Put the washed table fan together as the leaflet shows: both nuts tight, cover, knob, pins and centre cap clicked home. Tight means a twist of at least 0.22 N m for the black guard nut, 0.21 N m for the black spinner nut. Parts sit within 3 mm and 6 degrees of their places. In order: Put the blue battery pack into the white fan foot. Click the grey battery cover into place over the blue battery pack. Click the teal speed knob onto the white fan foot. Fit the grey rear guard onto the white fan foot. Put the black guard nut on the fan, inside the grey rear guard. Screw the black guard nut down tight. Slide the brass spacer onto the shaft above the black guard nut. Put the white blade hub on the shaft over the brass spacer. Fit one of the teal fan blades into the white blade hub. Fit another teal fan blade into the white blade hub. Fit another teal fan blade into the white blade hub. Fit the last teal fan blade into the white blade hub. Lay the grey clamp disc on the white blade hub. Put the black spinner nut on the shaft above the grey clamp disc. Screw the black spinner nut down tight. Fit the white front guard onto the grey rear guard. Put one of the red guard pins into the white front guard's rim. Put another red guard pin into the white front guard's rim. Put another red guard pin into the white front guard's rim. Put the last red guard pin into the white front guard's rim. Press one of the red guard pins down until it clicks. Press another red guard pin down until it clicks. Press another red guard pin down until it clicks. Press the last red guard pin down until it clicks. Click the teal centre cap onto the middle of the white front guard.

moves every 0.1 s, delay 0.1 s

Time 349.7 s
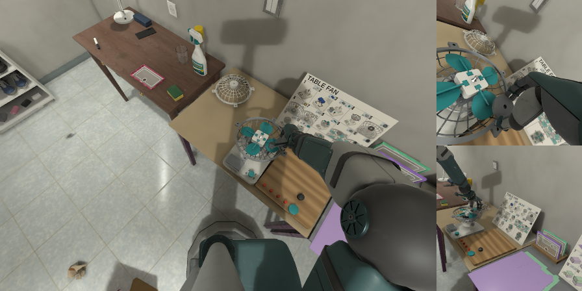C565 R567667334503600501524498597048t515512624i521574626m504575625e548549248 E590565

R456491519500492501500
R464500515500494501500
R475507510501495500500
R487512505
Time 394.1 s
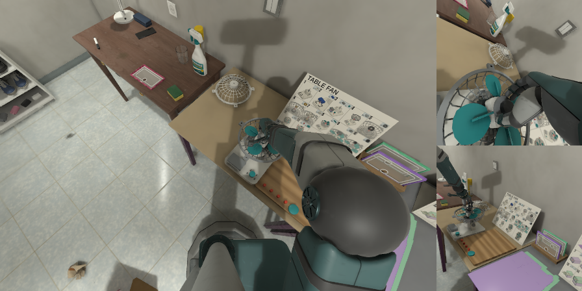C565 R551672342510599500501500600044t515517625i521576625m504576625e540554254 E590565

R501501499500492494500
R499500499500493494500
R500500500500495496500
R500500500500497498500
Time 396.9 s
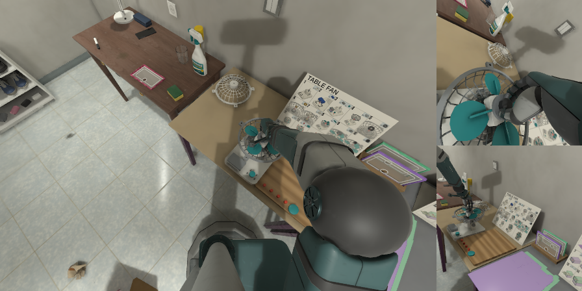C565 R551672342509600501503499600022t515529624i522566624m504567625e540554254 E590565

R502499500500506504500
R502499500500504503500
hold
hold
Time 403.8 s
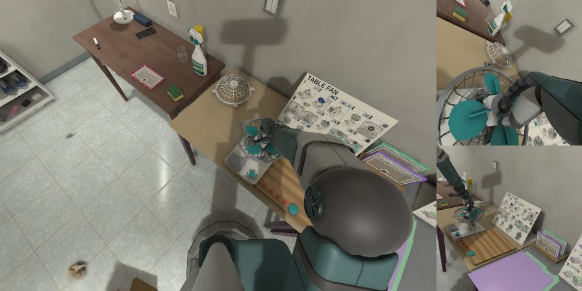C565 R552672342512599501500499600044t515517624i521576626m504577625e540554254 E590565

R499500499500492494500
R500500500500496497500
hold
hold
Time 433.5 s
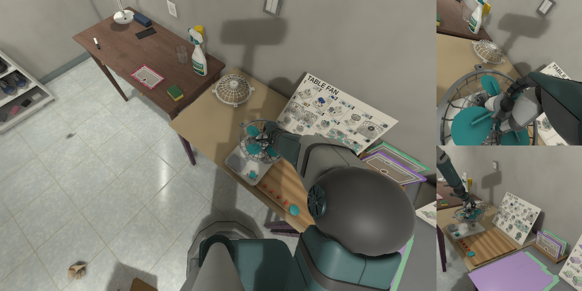C565 R552674340494600504526498596069t515505624i521588625m504589625e542555254 E590565

Rt500506500i500495500m500495500
Rt500506500i500495500m500495500
Ri500495500m500495500
Rt500505500i500495500m500495500
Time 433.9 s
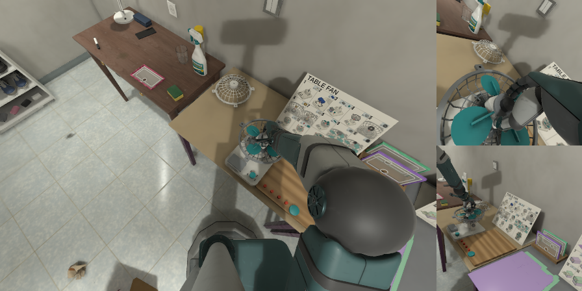C565 R553674340494600504526498596056t515512624i521582625m504583625e542555254 E590565

Rt500499500i500495500m500495500
Rt500505500i500497500m500498499
Rt500517498i500490498m500495498
Rt501528495i499484497m500491498
Rt501530494i499482497m500491498
R500500500499498499500t500530493i499481496m500489498
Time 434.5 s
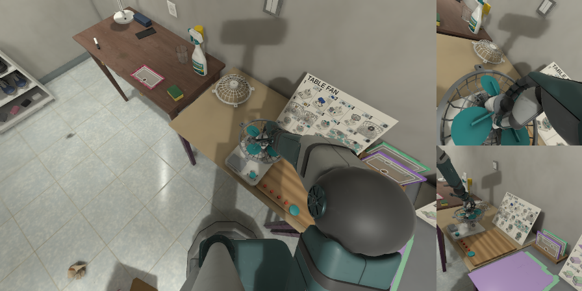C565 R553674340494600504526498596050t517514624i521578625m504579625e542555254 E590565

R500500500499496497500i500480496m500488498
R500500499499495496500t499530493
R500500499499495496500t498530493m500490498
R499500499499496497500t496530492
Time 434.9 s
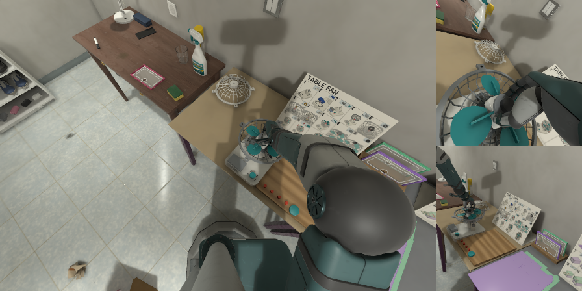C565 R553674341497600503522498597048t519515625i521577625m504578625e542555254 E590565

R499500499499497498500
hold
Rt494530492m501490497
hold
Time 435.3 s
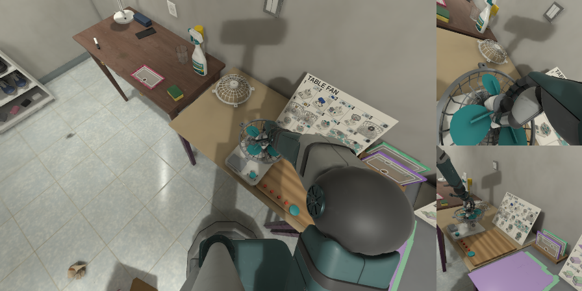C565 R553674341499600502519499598048t520515625i521577625m504578625e542555254 E590565

hold
Rt493530492i500481496
hold
hold
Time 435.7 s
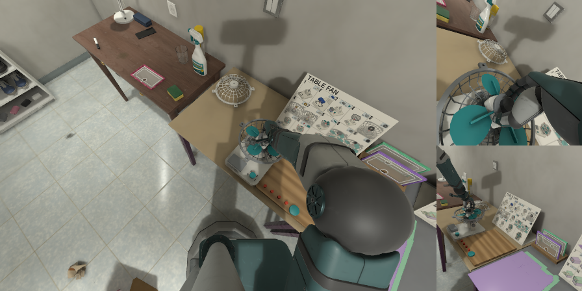C565 R553674341499600502519499598048t520515625i521577625m504578625e542555254 E590565

Rt492530492
hold
R500500499500498499500
R500500499500497498500
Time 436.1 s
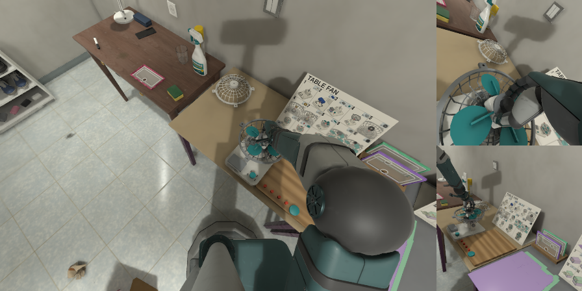C565 R553674341499600502519499598048t519515625i522577625m504578625e542555254 E590565

R500500499500496497500
R499500499499496497500
R499500499499496498500t491530492
hold
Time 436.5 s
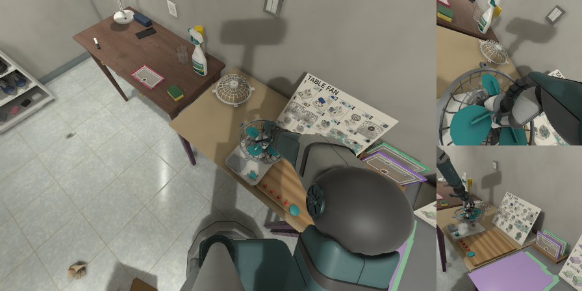C565 R553674341501600502516498599048t519515625i522577625m504578625e542555254 E590565

R500500499500498499500
hold
hold
Rt490530492m501490498
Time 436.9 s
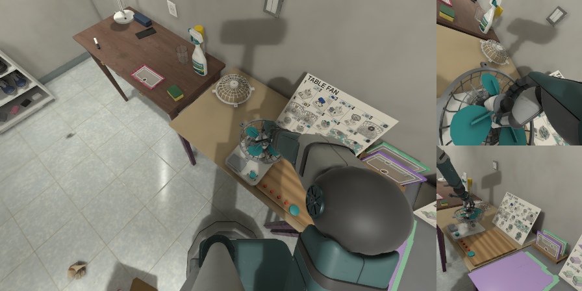C565 R553674341502600501515498599048t519515625i522577625m504578625e542555254 E590565

hold
hold
hold
hold
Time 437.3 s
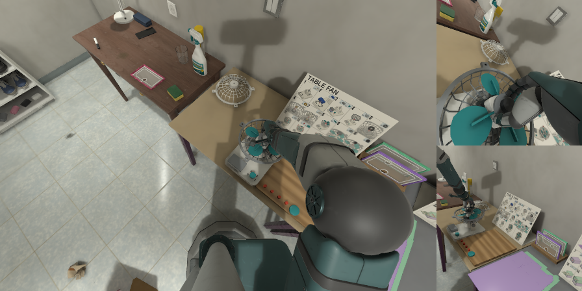C565 R553674341502600501514498599048t518515625i522577625m505578625e542555254 E590565

Rt495518497i499489499m500494499
Rt499503500i500498500m500499500
Rt500498500i500502500m500502500
Rt500496500i500504500m500504500
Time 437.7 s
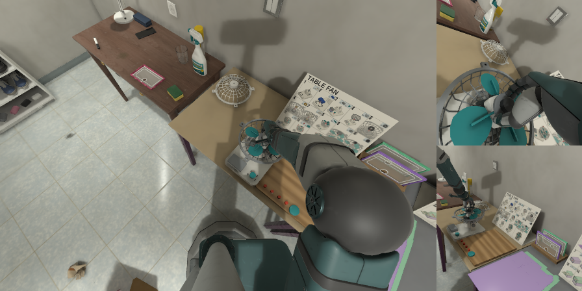C565 R553674341502600502514498599049t518514625i522577625m505579626e542555254 E590565

Rt499491500i500508500m500508500
Rt498489500i499512500m499511500
R499500500t498493500i499507500m499506500
Rt498498500
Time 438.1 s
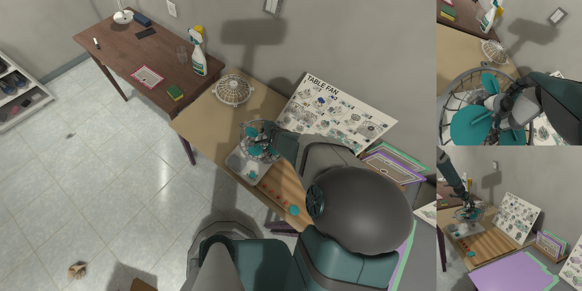C565 R553674340503600501513498599069t517505625i522588625m505589626e541555254 E590565

R499498500
R500492500
R500485499t499501500
R500476499500501501500
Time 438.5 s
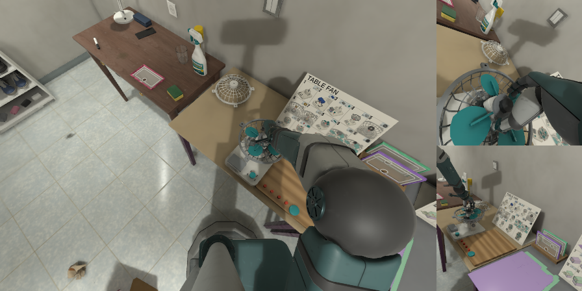C565 R552672340503600501513498599070t516504625i521589625m504589626e541554254 E590565

R501473500499503502500
R501477500499503502500
R501486500499502501500
R500494500
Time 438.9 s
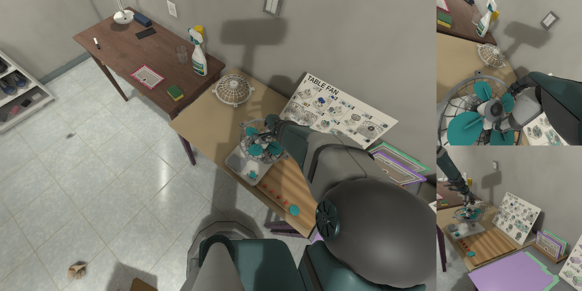C565 R552662340500600500516499599069t515505625i521589625m504589626e541549249 E590565

R500498500
R500500500500500500500
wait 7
R500504499500498499500
R499509499500496497500
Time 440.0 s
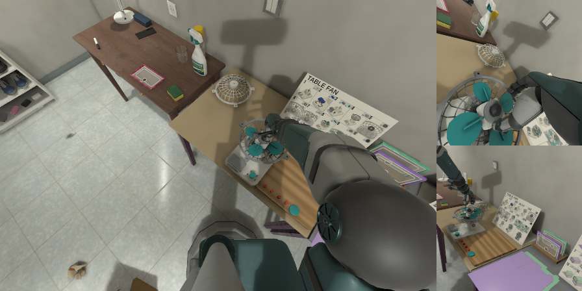C565 R552662340500600500517500599069t515505625i521589625m504589626e540548248 E590565

R499515500500494495500
R499519500501492494500
R499520499501492494500
R499518499500494496500
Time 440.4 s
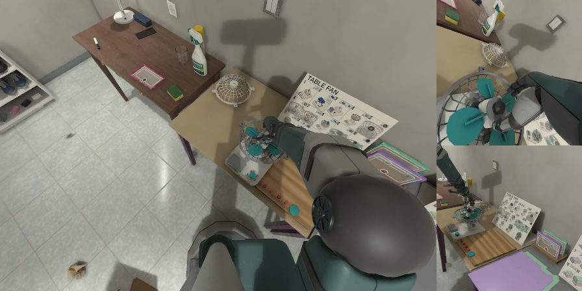C565 R552667340506600501508499600069t515505625i521589625m504589626e541551251 E590565

R499515499500497498500
R499510500
R500505500
R500501500
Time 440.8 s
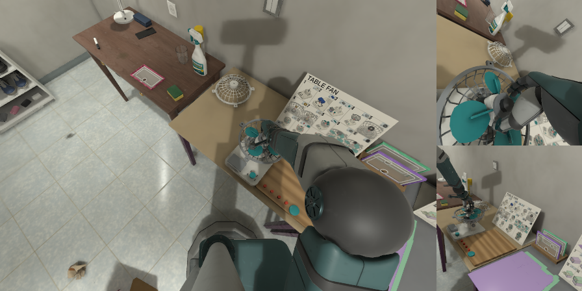C565 R552674340510599501503498600069t515505625i521589625m504589626e541554254 E590565

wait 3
Rt500503500i500495500m500495500
hold
Ri500495500m500495500
Rt500503500i500495500m500495500
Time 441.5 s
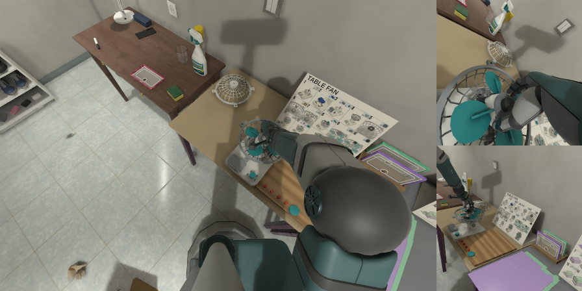C565 R552674340510599501503498600064t515507625i521585625m504586626e541555254 E590565

Ri500495500m500494500
Rt500503500i500495500m500494500
Rt500503499i500495500m500494499
Rt500503499i500495500m500499499
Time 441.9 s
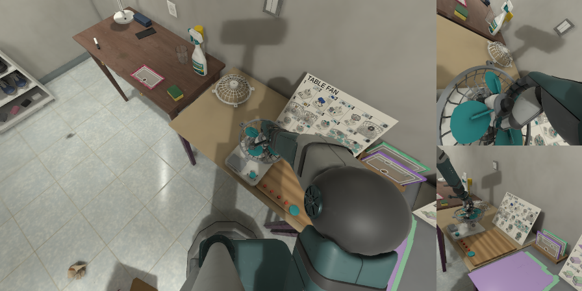C565 R552674340510599502503498600055t515510625i521581625m505579626e541555254 E590565

Rt500504500i500501500
Rt500505500i500501500
Rt500505500
Rt500505500
Rt500505500m499500500
hold
Rt499500500
Rt500510498i500493499m500496499
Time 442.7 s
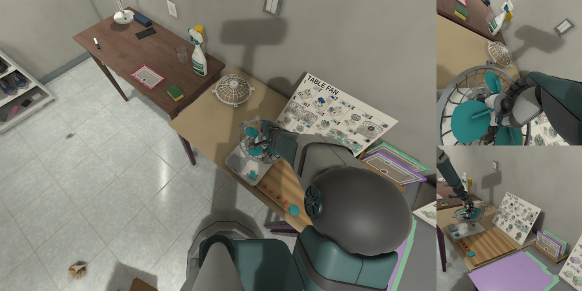C565 R552674340510599501503498600049t515516624i521581625m504580625e541554254 E590565

Rt501521496i500485498m501492499
Rt502529493i499481497m501490498
hold
Rt502529493i499480497m500490498
R500501500500501501500m500490498
R500502500500502501500
R500502500500502501500t502525494i500483497m500492498
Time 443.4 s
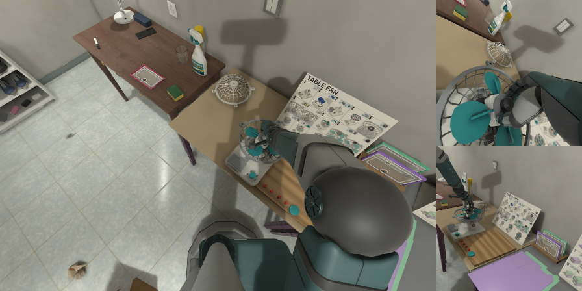C565 R552673341510600502504498600043t515519624i521578626m504576625e541554254 E590565

Rt502518496i500488498m500496499
hold
Rt502515496m500495499
hold
Rt502517496i500490498
Rt503518495m500494499
Rt503519494i500489497m500494498
Rt503520494i500488497m500493498
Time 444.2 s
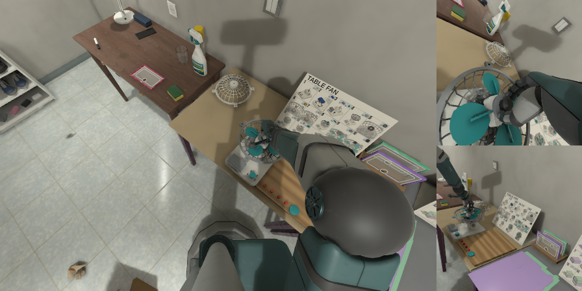C565 R552673341509600502505498600035t514524623i521573625m504576625e541554254 E590565

R500505500t503521494
Rt503522493i500487497
R500505500499501501500
R500505500500502502500
R501505500500502502500
R501505500500502501500
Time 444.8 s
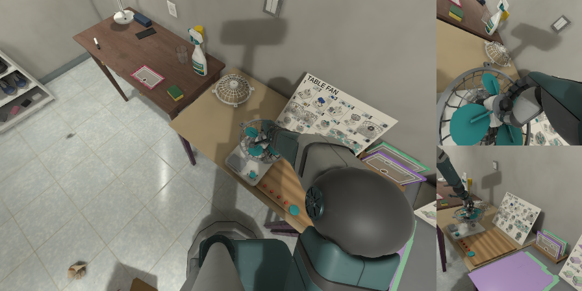C565 R552673341507600502507498600035t514524623i521573625m504576625e541554254 E590565

R500505500499501501500
hold
hold
hold
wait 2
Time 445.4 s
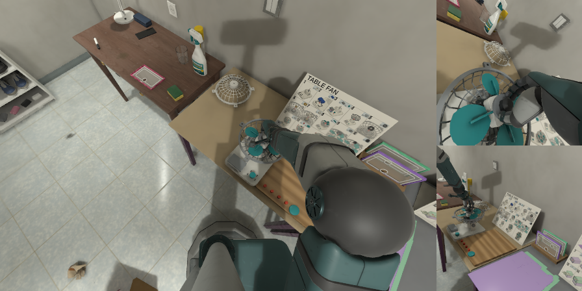C565 R552673341506600501508498600035t513524623i522573625m504576625e541554254 E590565

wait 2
R501505500500501501500
R501505500500502502500
R501505500500503502500
R501505500500503502500
hold
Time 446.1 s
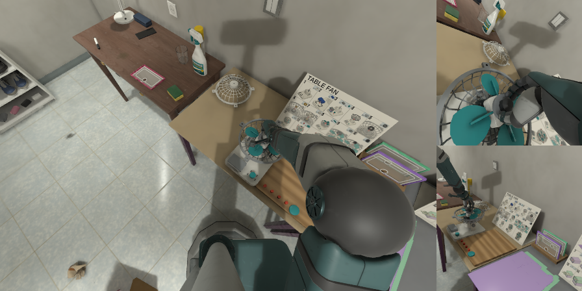C565 R552673341505600502511498599035t513524623i522573625m504576625e541554254 E590565

hold
hold
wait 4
R501505500499501501500
R501505500499502502500
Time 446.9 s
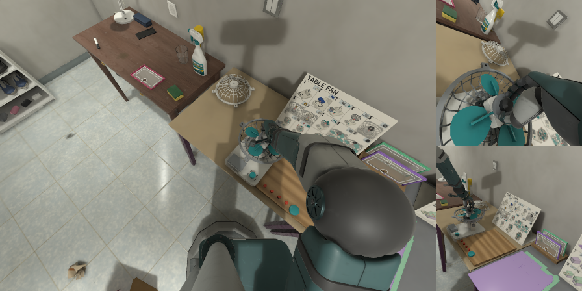C565 R552673341504600502512498599035t512524623i522573625m505576625e541554254 E590565

R501505499500503502500
R501505499500503502500
hold
hold
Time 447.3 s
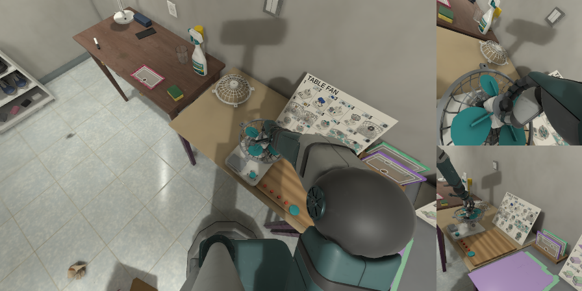C565 R552673341501600502515498599035t512524623i522572625m505576624e541554254 E590565

hold
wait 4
R501505499500501501500
R501505499500502501500
R501505499499502502500
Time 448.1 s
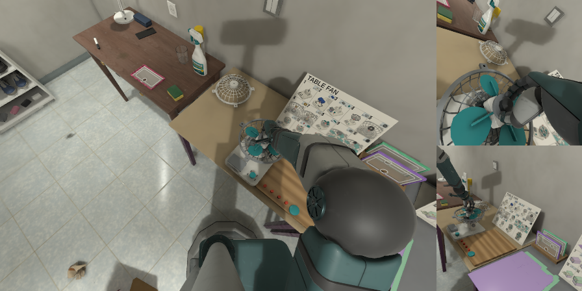C565 R552673341501600502516497599035t512524623i522573625m505576624e542554254 E590565

R501505500499502502500
hold
hold
hold
hold
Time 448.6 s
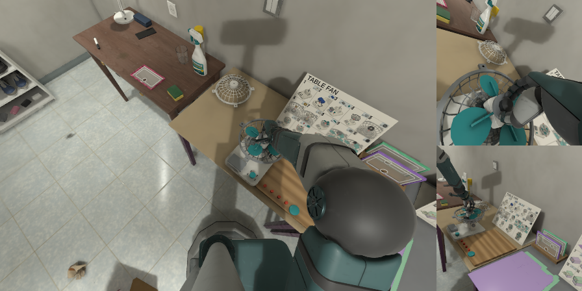C565 R553673341500600502518498598035t512524623i522572625m505576624e542554254 E590565

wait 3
Rt505522494
Rt505515497i499493499m500496500
Rt504497501i499505501m499505501
Rt503483501i499514501m499511501
Rt503480501i500517500m499513501
Rt503478500i500518499
Rt502483500i500506500m500503500
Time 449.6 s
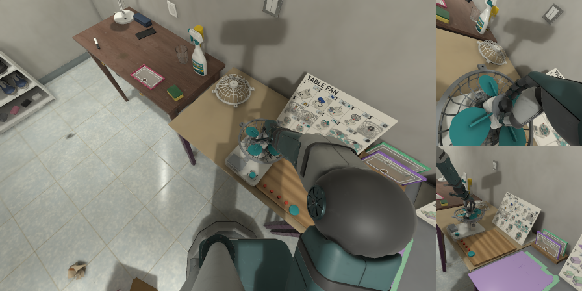C565 R552673341499600502518499598054t514515624i521584626m504586625e541554254 E590565

Rt501496500i500501500
R500499499t500502500i500498500
R500495500i500498500
R500489500t499503500
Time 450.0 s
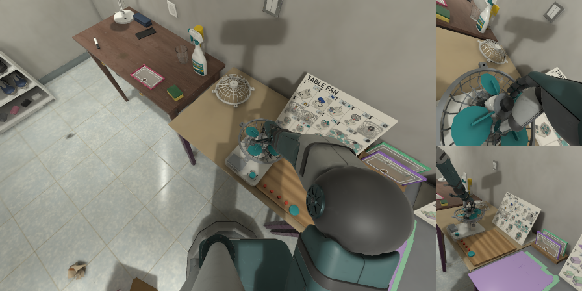C565 R552674340499600502519499598072t516502624i521589625m504589625e542555254 E590565

R500479499
R500472499499499499500
R500475500
R500483501499499499500
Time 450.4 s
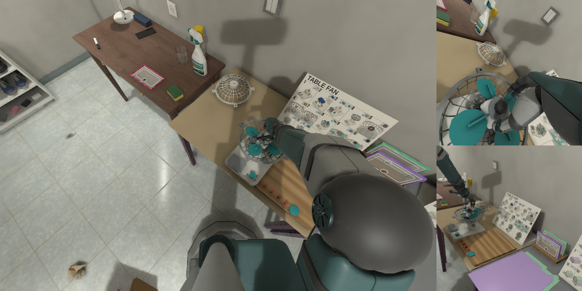C565 R552666340500600501518499598069t515505624i521588625m504589625e541550250 E590565

R500491500
hold
hold
hold
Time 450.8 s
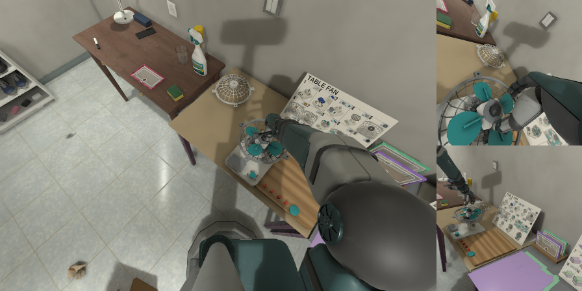C565 R552661340500600500517500599069t515505624i521588625m504589625e540548248 E590565

hold
hold
hold
R499501500
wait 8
R500503500499497498500t500510500i500490500m500490500
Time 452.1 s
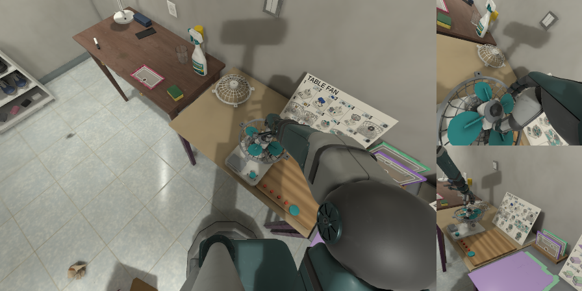C565 R552662340500600500517500599069t515505624i521588625m504589625e540548248 E590565

R499506500499494496500t500512500i500488500m500488500
R499509500500492494500t500512500i500489500m500489500
R499511500500490493500i500496500m500498500
R499513500499489492500t500502500i500498500m500497500
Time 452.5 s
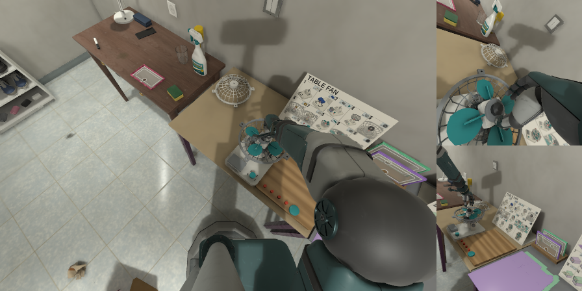C565 R552664340505600500509500600047t515515624i521577625m504578625e540549249 E590565

R499514500499490493500t501506499i500494499m500496499
R499515500500494495500t501515497i500488498m500492498
R499514499500497498500t500499500i500501500m501500500
R500508499i500505501m500502501
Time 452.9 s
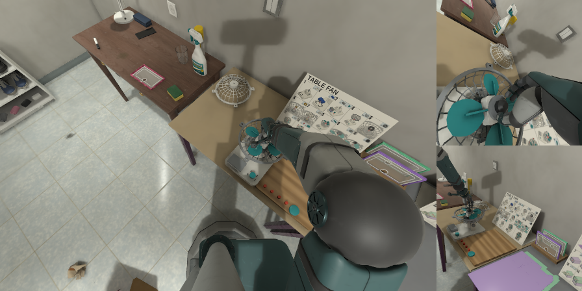C565 R552670340515599500496500600034t516523623i521571625m504573625e540552252 E590565

R500503500i500507501
hold
hold
Rt500506500i500495500m500495500
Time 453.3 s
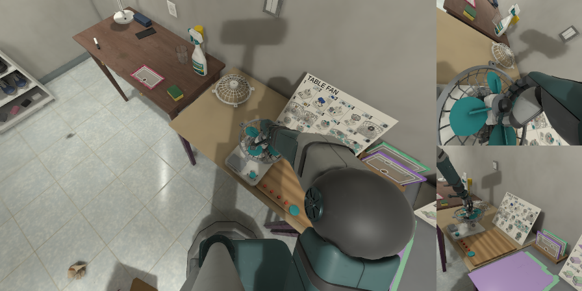C565 R552672340515599500495500600042t515518624i521576625m504575625e540554254 E590565

Rt500506500i500495500
Ri500495500m500495500
Rt500504500i500500499m500495500
Rt500503500i500501500m500495500
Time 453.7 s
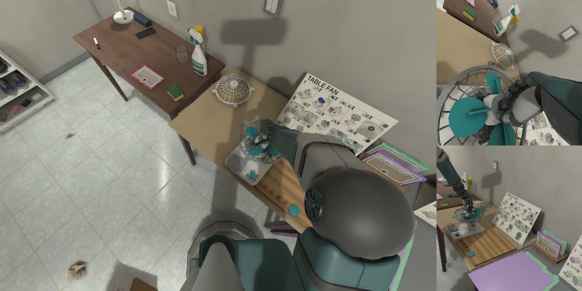C565 R552672341515599500495500600033t515524624i521573626m504570625e540554254 E590565

Rt500503500m500494500
Rt500499500m500499500
Rt500506498i500495499m500497498
Rt500508498i500494499
R500500500500502501500t501510498i500493499m500495498
R500500500501503502500t501511498i500492499
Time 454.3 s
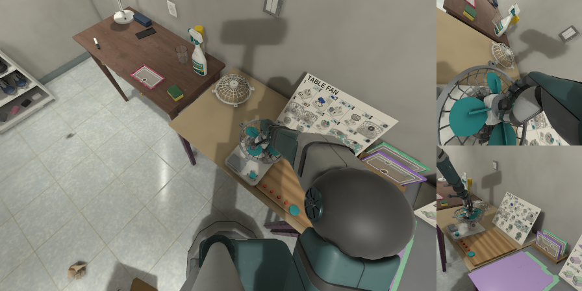C565 R552672340515599500495501600030t515525624i521574625m504567625e540554254 E590565

R501500500501505503500i499492499
R501500500500506505500t502512497i499491498
R501500500500507505500t502513497i499490498m501494498
R501500499501507505500t503514497
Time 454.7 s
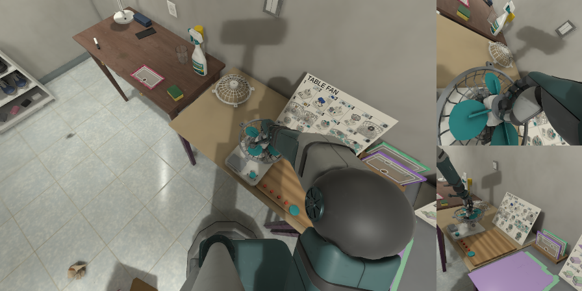C565 R552672341511599500502500600028t514527624i521573626m504566625e541554254 E590565

R501500499501506504500t504515496i499489497
R501500499500504503500t504516496m500493498
R501500500t505517496i500491498m500492498
R500500500500501501500t505517495m500491497
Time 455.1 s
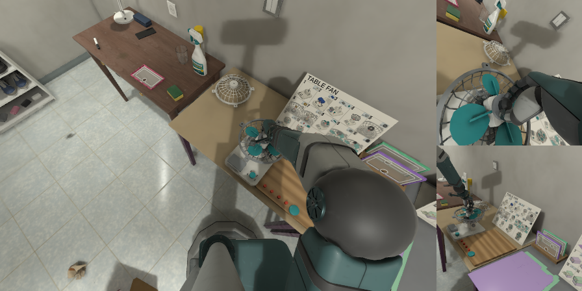C565 R552672340505600500510500599024t513528624i521568624m504567625e541554254 E590565

R500500500t505519494i500492498
Rt505520494i499491498m500490497
Rt505521494i499490498
R500500501500501501500
R501500500500503502500t506523492i500489497m501490496
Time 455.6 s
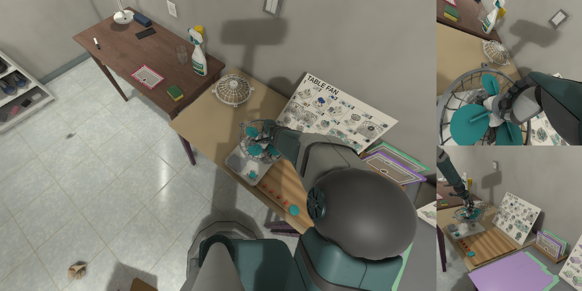C565 R552672340504600500511500599023t514529624i521568625m503565625e541554254 E590565

R501500500501504503500
R501500500501505504500t506525491i499488496m501490496
R501500500501506504500
R501500501501506504500t507527490i499486496m501489496
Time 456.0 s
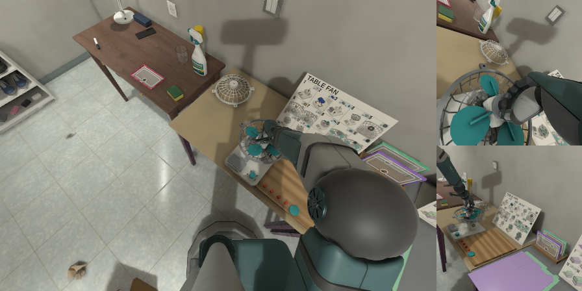C565 R552672340500600501517499599022t513529624i521567625m504565625e541554254 E590565

R501500500500505504500
R501500500500504503500t508529489m501488496
Rt509530488i499485495m501488495
hold
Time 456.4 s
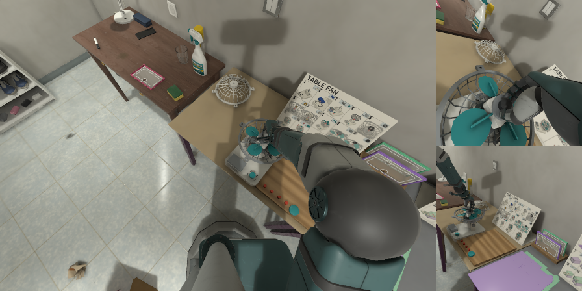C565 R552672340495600502524500597022t513528624i521566625m504565625e541554253 E590565

R500500500500501501500
hold
hold
R500500500500502501500
